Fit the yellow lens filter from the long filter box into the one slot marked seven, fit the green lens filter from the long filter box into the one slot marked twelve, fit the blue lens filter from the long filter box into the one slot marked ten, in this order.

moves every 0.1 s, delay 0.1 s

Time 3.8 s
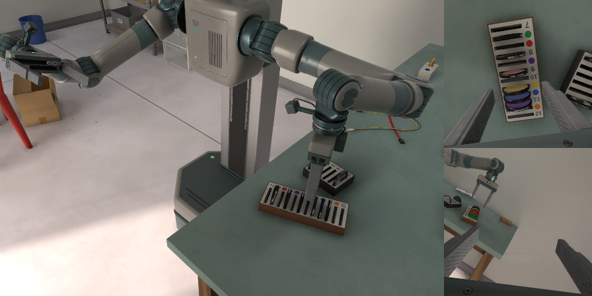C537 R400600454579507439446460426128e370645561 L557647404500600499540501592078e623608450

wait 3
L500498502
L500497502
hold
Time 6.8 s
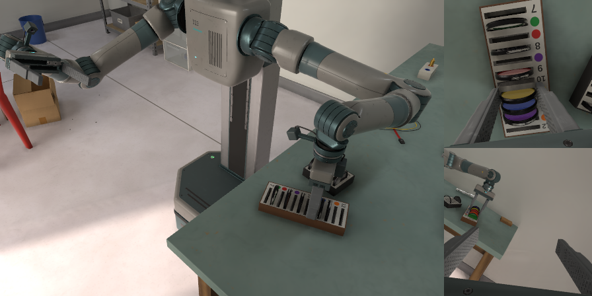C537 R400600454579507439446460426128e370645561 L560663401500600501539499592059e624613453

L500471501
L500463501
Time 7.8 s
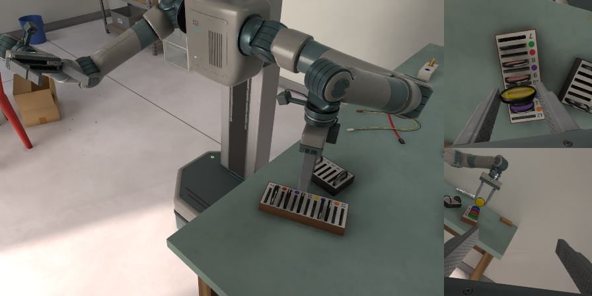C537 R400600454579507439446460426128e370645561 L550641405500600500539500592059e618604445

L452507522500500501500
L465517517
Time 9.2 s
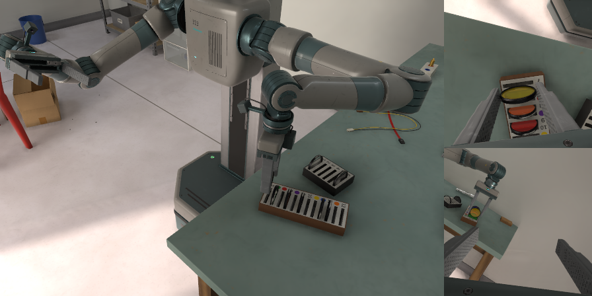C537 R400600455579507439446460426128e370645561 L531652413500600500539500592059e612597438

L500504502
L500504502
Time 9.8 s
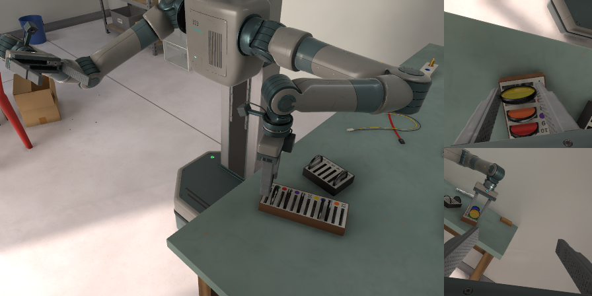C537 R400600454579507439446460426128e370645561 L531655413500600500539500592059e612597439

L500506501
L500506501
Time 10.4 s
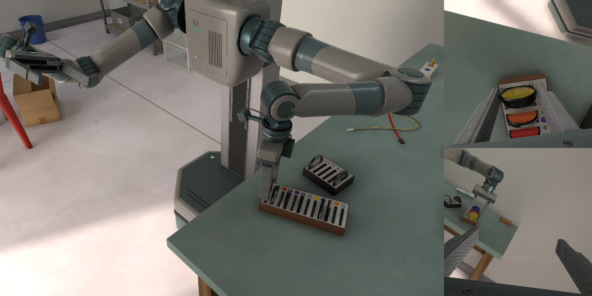C537 R400600454579507439446460426128e370645561 L531658413500600500539500592059e612598439

L500506502
L500506502
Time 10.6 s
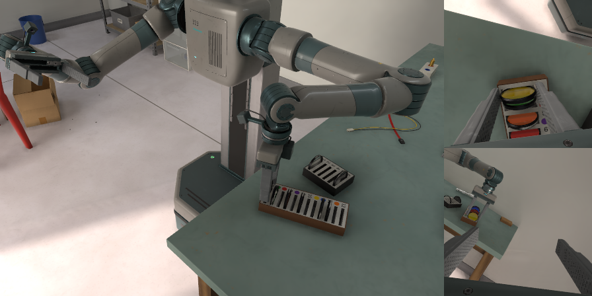C537 R400600454579507439446460426128e370645561 L531660413500600500539500592059e612598439

L500506501
L500506501
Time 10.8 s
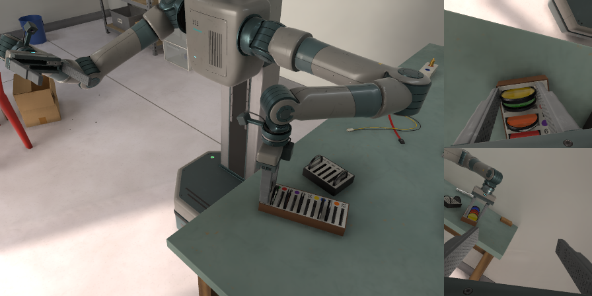C537 R400600455579507439446460426128e370645561 L531661413500600500539500592059e612598439

L500505501
L500503501
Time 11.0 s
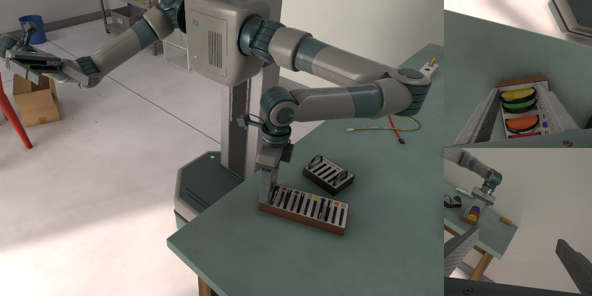C537 R400600454579507439446460426128e370645561 L531662413500600500539500592059e612598439

hold
hold
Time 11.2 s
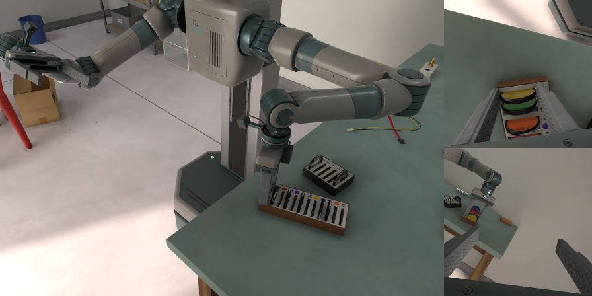C537 R400600455579507439446460426128e370645561 L531663413500600500539500592059e612599439

L500500501500500500519
hold
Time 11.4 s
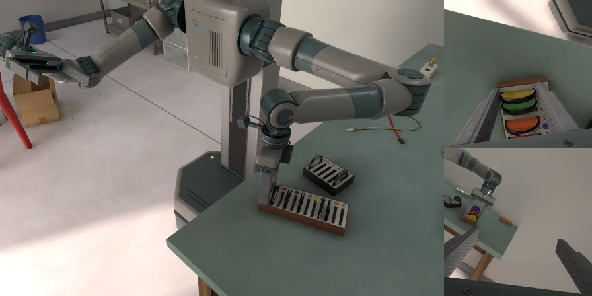C537 R400600455579507439446460426128e370645561 L531663413500600500539500592059e612599439

hold
hold
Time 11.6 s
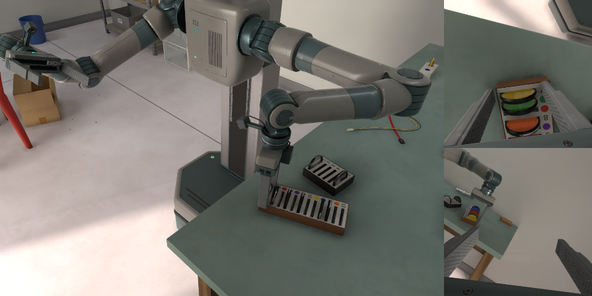C537 R400600454579507439446460426128e370645561 L531663413500600501539500592078e612599439

L500497501
L502491501
L504486500
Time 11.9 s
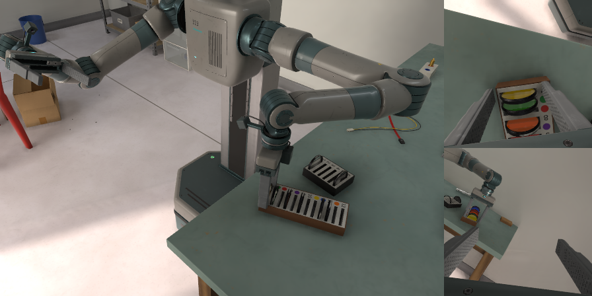C537 R400600454579507439446460426128e370645561 L531663413500600501539500592078e612599439

L510490497
L514498495
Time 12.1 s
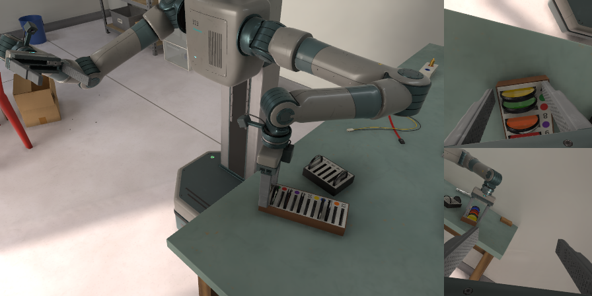C537 R400600454579507439446460426128e370645561 L532661413500600500539500592078e613599439

L513506496
L508508498
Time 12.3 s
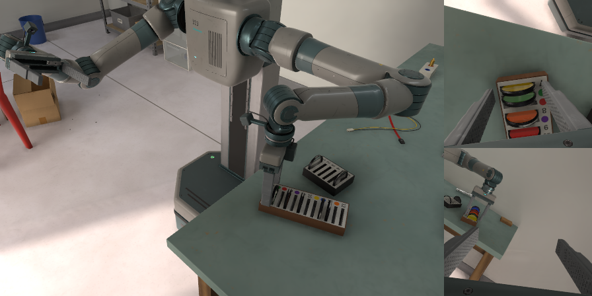C537 R400600455579507439446460426128e370645561 L534660412500600500539500592078e614600440

hold
L501502501
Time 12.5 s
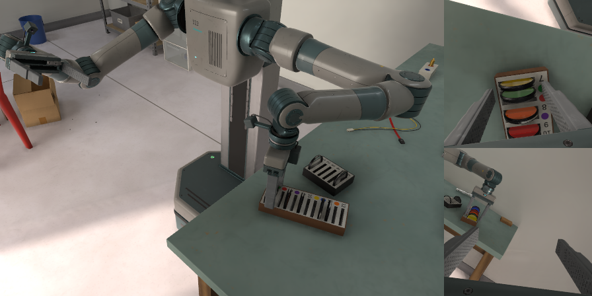C537 R400600454579507439446460426128e370645561 L535662411500600501539500592078e615601441

L501500501499500500500
hold
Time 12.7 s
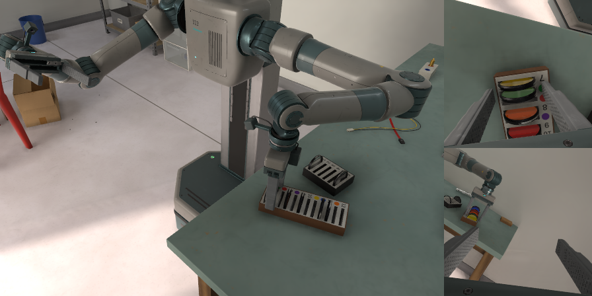C537 R400600454579507439446460426128e370645561 L536663411500600500539500592078e615602441

hold
hold
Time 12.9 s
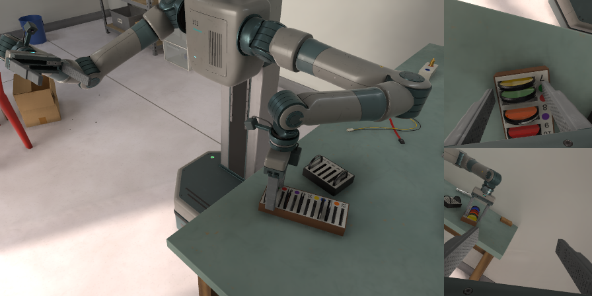C537 R400600455579507439446460426128e370645561 L536663411500600500539500592078e615602442

L499499502500500500460
L499499502500500500460
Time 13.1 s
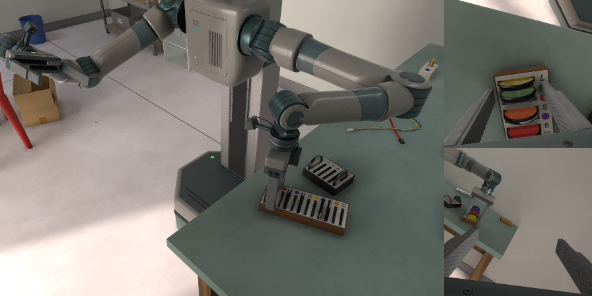C537 R400600455579507439446460426128e370645561 L536663411500600500539500592078e615602442

L500499502500500500460
L500499501500500500490
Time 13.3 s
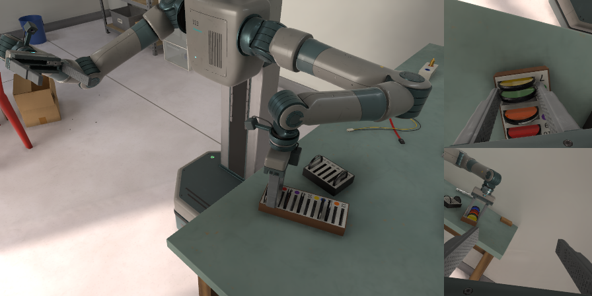C537 R400600454579507439446460426128e370645561 L536663411500600500539500592059e615602442

L500497501500500500490
L500493501500500500490
L500485501
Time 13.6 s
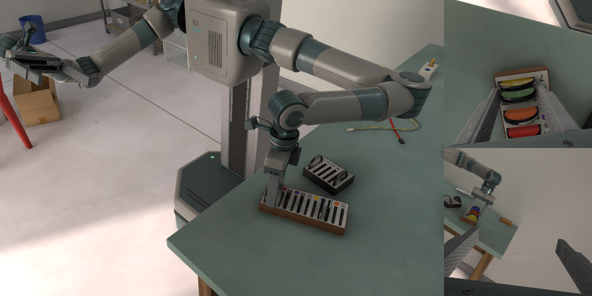C537 R400600455579507439446460426128e370645561 L536663411500600500539500592059e615602442

L500475501
L500465501
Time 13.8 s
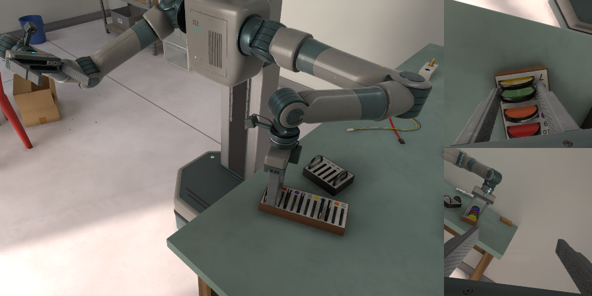C537 R400600454579507439446460426128e370645561 L536661411500600500539500592059e615602442

L500459501
L503457501
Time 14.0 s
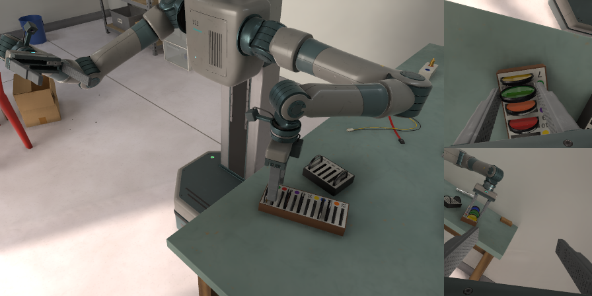C537 R400600454579507439446460426128e370645561 L536655411499600500539500592059e615601441

L509458498
L520465494
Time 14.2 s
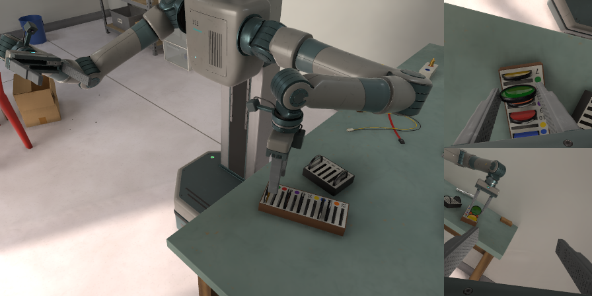C537 R400600455579507439446460426128e370645561 L536648411499600500539500592059e614600441

L533476488
L546487483
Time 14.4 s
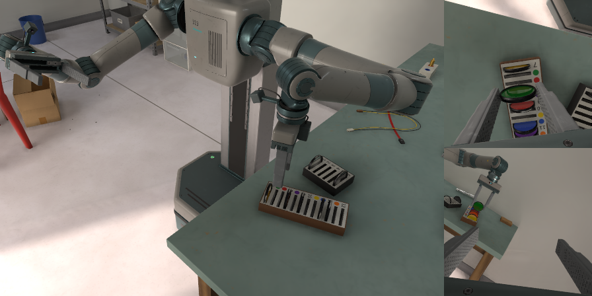C537 R400600455579507439446460426128e370645561 L539643410499600500539500592059e614600441

L555494478
L560497476e517524520
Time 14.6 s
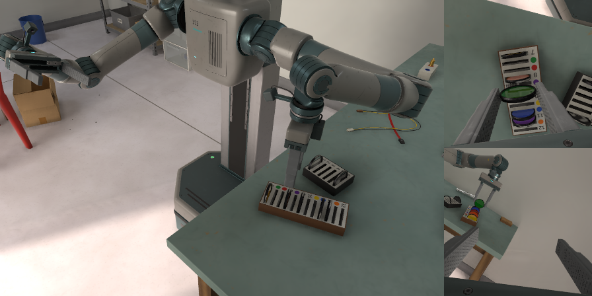C537 R400600455579507439446460426128e370645561 L546641407499600500539500592059e617603443

L562499476e517513520
L561501477e517504520
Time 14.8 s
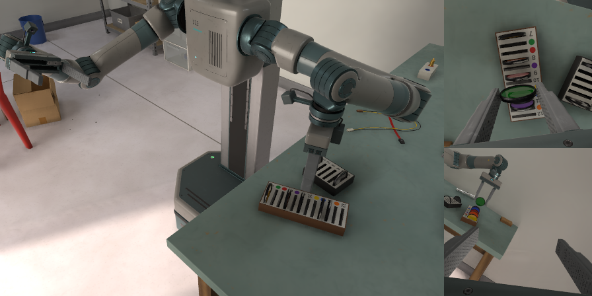C537 R400600454579507439446460426128e370645561 L556641403498600500539500592059e619608446

L556504479e515502518
L546510483
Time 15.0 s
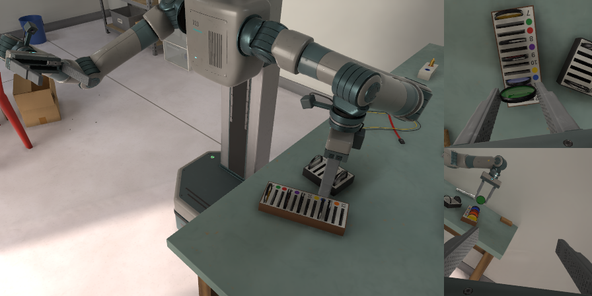C537 R400600455579507439446460426128e370645561 L565641399498600501539500592059e622610450

L532521488
L519528493
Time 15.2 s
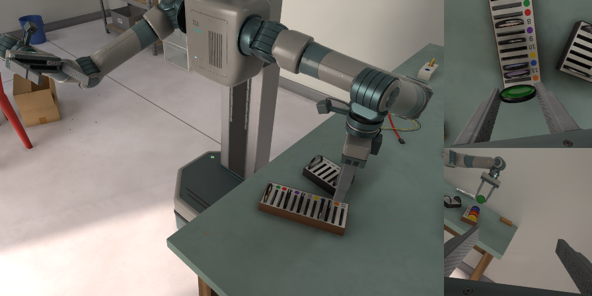C537 R400600455579507439446460426128e370645561 L573643396499600501539500592059e625610453

L509528497
L504521499
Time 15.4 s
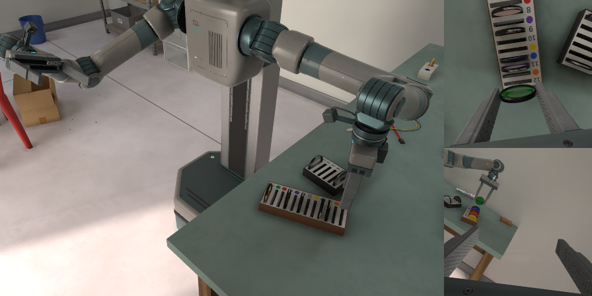C537 R400600454579507439446460426128e370645561 L575648394499600500539500592059e626612455

L501512501
hold
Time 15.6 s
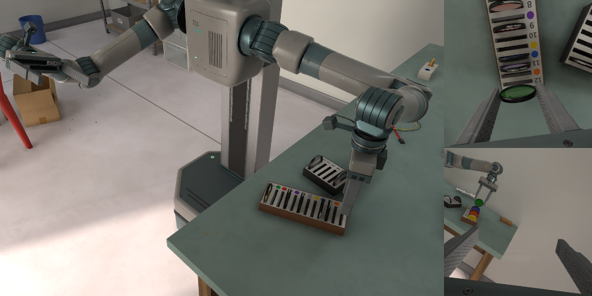C537 R400600454579507439446460426128e370645561 L576651394500600500539500592059e627613456

hold
hold
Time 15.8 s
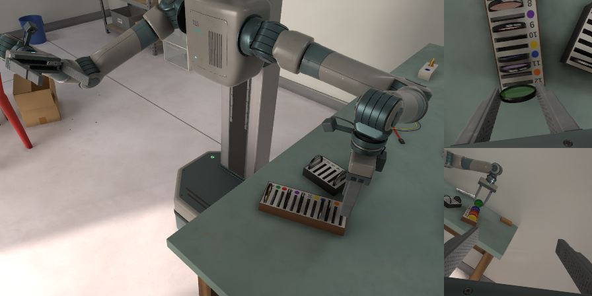C537 R400600454579507439446460426128e370645561 L576652394500600500539500592059e627614456

hold
L500500501
L500502501
L500504501
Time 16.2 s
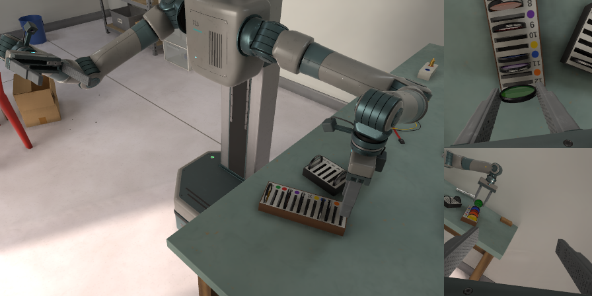C537 R400600454579507439446460426128e370645561 L576652394500600500539500592059e627614456

L501506501
L501506501
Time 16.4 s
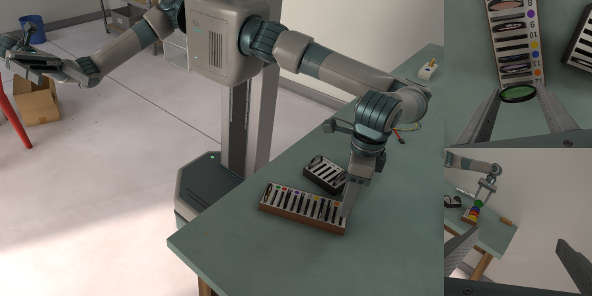C537 R400600454579507439446460426128e370645561 L576653394500600500539500592059e627614456

L500506501
L500506501
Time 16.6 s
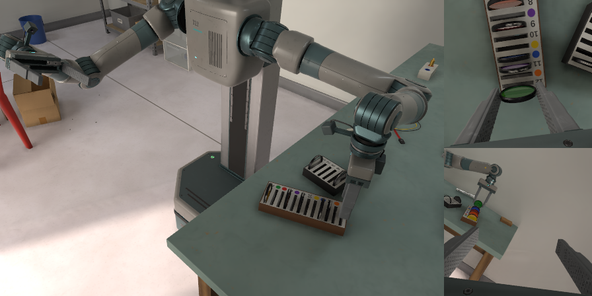C537 R400600454579507439446460426128e370645561 L576654394500600500539500592059e627614457

L500506501
L500507501
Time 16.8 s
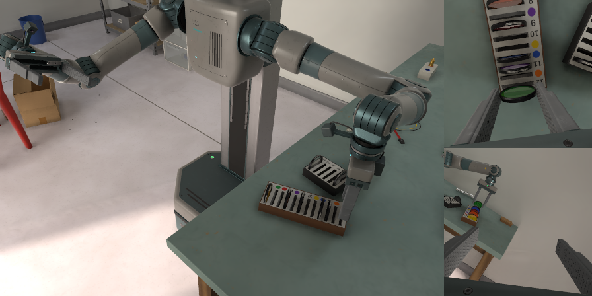C537 R400600455579507439446460426128e370645561 L576656394500600500539500592059e627614457

L500507501
L500507502
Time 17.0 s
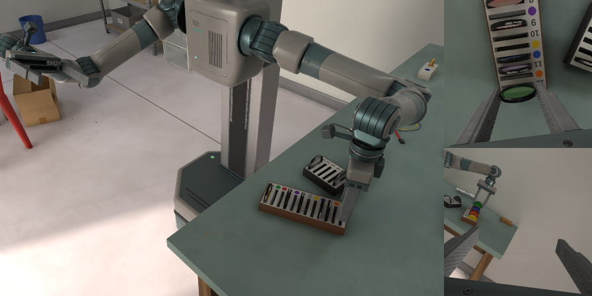C537 R400600455579507439446460426128e370645561 L576657394500600500539500592059e627615457

L500506502
L500506501
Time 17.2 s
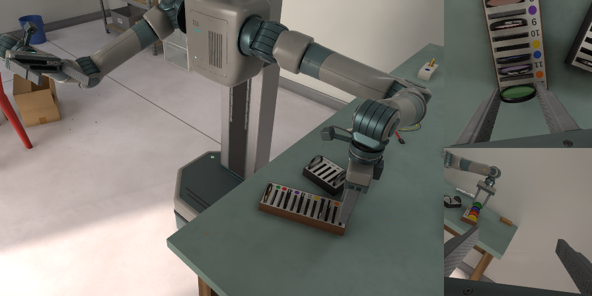C537 R400600454579507439446460426128e370645561 L576658394500600500539500592059e628615458

L500506501
L500506501
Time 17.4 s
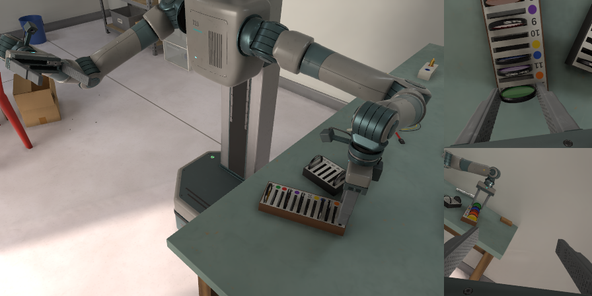C537 R400600455579507439446460426128e370645561 L576659394500600500539500592059e628615458

L500506501
L500506501
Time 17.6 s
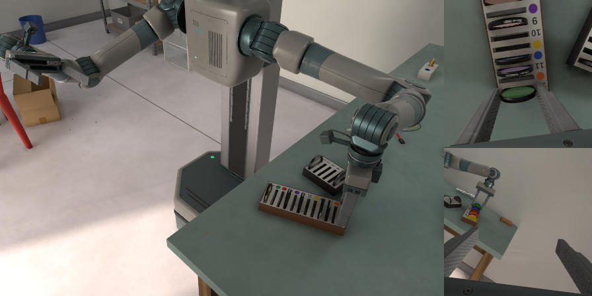C537 R400600454579507439446460426128e370645561 L576661394500600500539500592059e628615458

L500506501
L500505501
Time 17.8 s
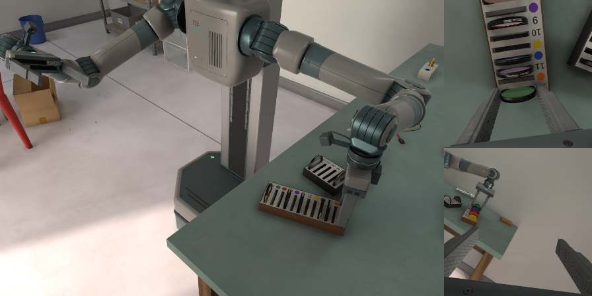C537 R400600454579507439446460426128e370645561 L576662394500600500539500592059e628616458

L500503501
hold
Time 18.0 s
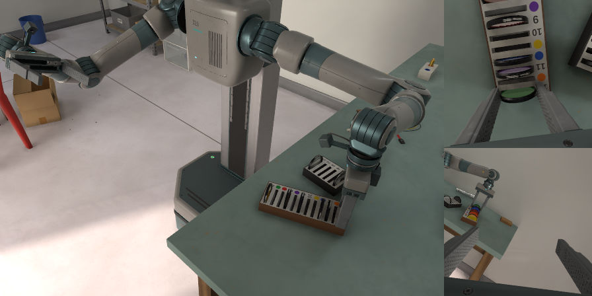C537 R400600454579507439446460426128e370645561 L576663394500600500539500592059e628616458

hold
L500499501
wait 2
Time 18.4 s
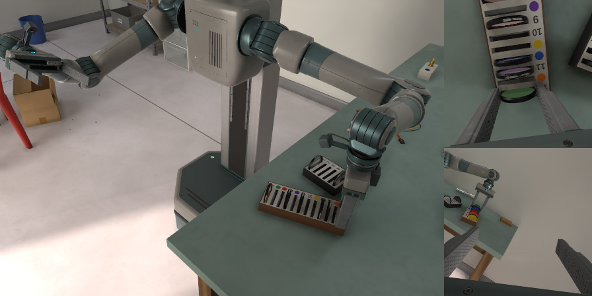C537 R400600455579507439446460426128e370645561 L576663394500600500539500592059e628616458

hold
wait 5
L500499501500500500519
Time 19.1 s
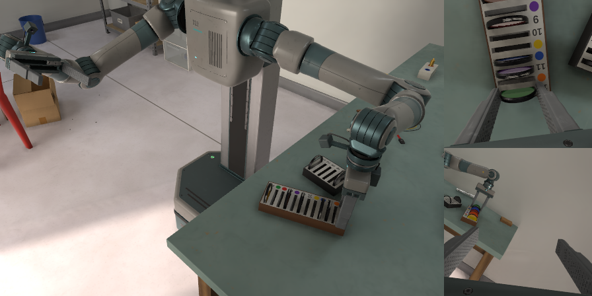C537 R400600455579507439446460426128e370645561 L576663394500600500539500592059e628616458

hold
hold
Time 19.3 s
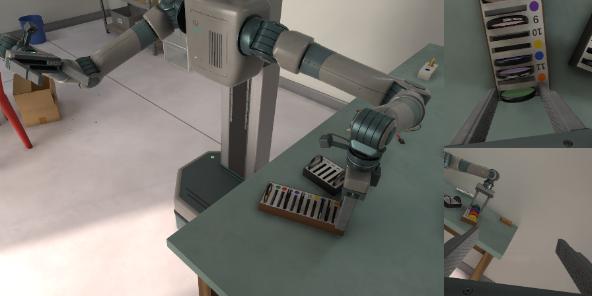C537 R400600455579507439446460426128e370645561 L576663394500600500539500592078e628616458

hold
L500495502
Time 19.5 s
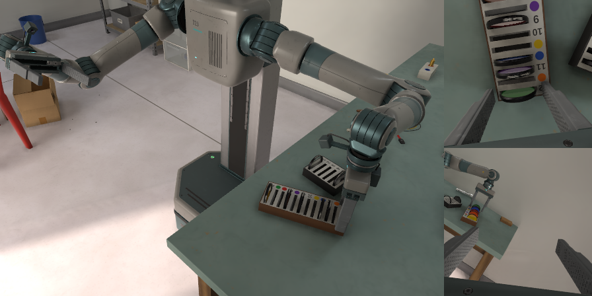C537 R400600454579507439446460426128e370645561 L576663394500600500539500592078e628616458

L500490502
L495484503
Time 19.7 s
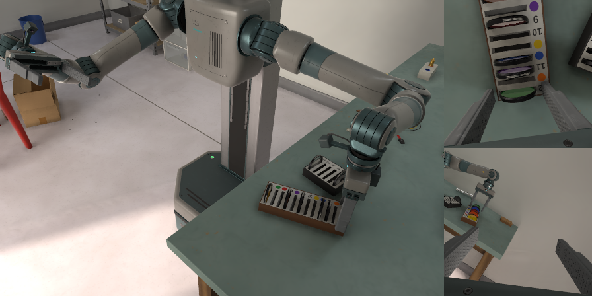C537 R400600454579507439446460426128e370645561 L576663394500600500539500592078e628616458

L487480506
L477482511
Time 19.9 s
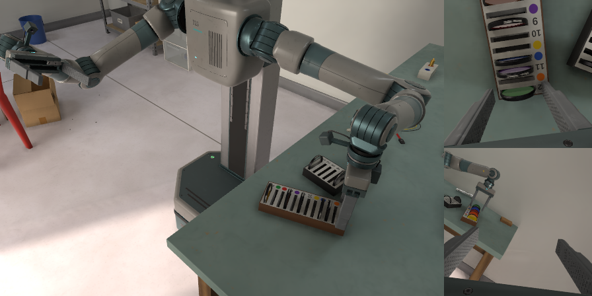C537 R400600455579507439446460426128e370645561 L575660394500600500539500592078e628616458

L468489515
L468501516
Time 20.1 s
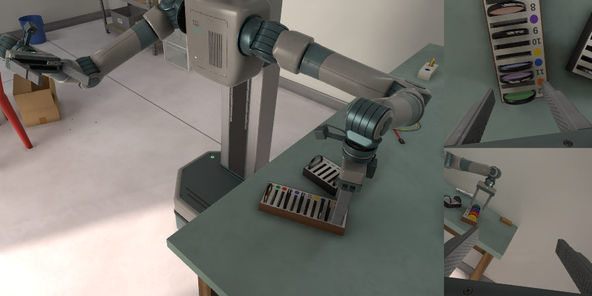C537 R400600455579507439446460426128e370645561 L572657396500600500539500592078e627615457

L475512512
L485517508
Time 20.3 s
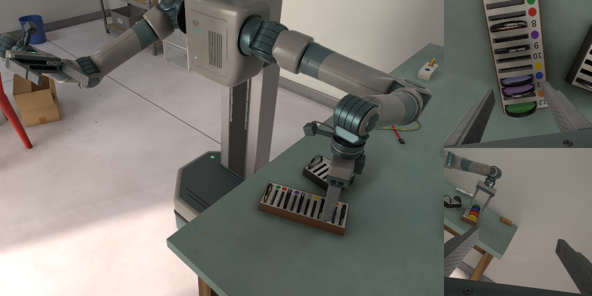C537 R400600455579507439446460426128e370645561 L566658398500600500539500592078e626614455

L493516504
L497510502
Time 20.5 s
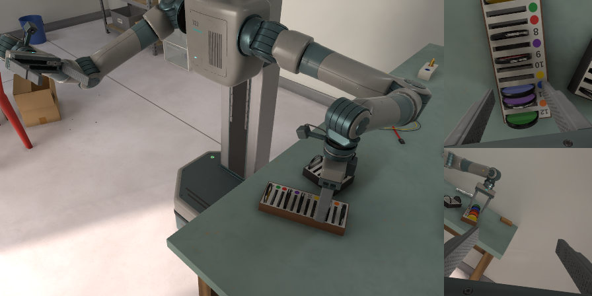C537 R400600454579507439446460426128e370645561 L564661399500600500539500592078e626613454

hold
L500501502
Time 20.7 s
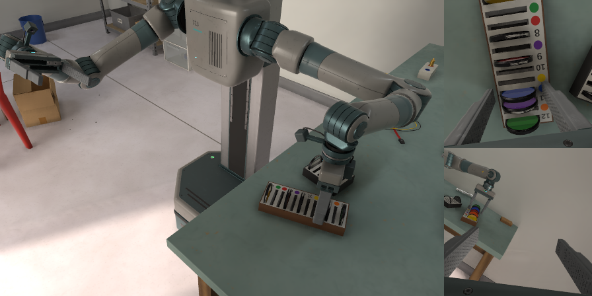C537 R400600454579507439446460426128e370645561 L564663399500600500539500592078e626614455

hold
hold
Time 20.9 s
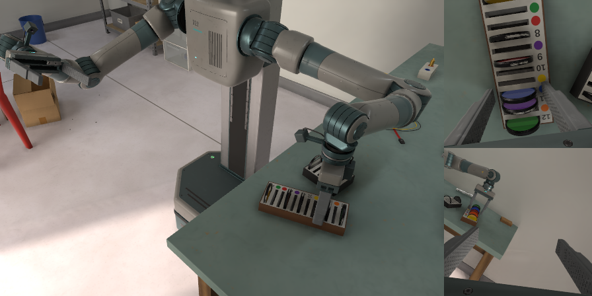C537 R400600454579507439446460426128e370645561 L564663399500600500539500592078e626614455

hold
L500498501500501500460
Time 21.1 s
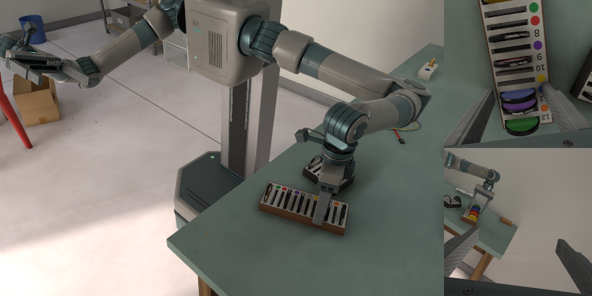C537 R400600455579507439446460426128e370645561 L564663399500600500539500592078e626614455

L500498501500500500460
L500498501500500500460
